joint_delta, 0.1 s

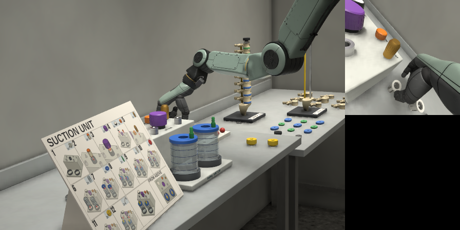R joints 31 28 63 27 -64 -49, 680 -251 89, 0 0 -100, 98 19 0, 30, tips 19 22 148, 20 90 150, 8 53 89, -14 49 79. Torso joints 779. Base. Camera -27 1564 568, 35 -91 -22, -93 -35 -4

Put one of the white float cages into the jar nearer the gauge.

R500500495501505498499t500500500i500501500m500499499r500500499 B500500500
